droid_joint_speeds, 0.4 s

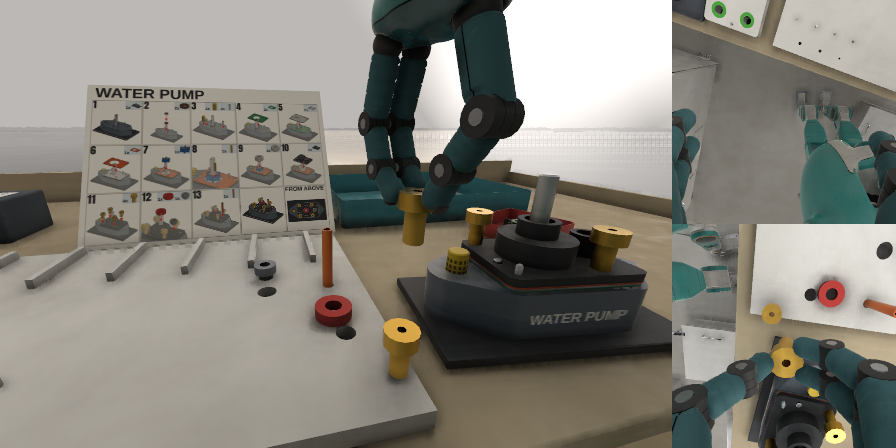R joints 82 69 -48 131 103 -101 87, 330 -185 154, -1 0 -100, 100 -9 -1, 14, tips 0 -16 144, 12 15 146, -12 15 146. L joints 138 85 -83 101 -51 114 -37, 344 276 398, 0 0 -100, 0 -100 0, 126, tips 0 75 145, 12 -74 147, -12 -74 147. Torso joints 474. Base. Head -29 18. Camera 190 -44 189, 83 -45 -31, -48 -88 0

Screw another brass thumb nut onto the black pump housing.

[-0.35, 0.69, 0.49, -0.20, 0.24, -0.13, -2.36, 1.00, 0.000, 0.000, 0.000, 0.000, 0.000, 0.000, 0.000, 0.000, 0.000, 0.00, 0.00, 0.00, 0.00, 0.00, 0.00, 0.00, 0.00, 0.000, 0.000, 0.000, 0.000, 0.000, 0.000, 0.000, 0.000, 0.000, 0.000, 0.000, 0.000, 0.000, 0.00, 0.00]
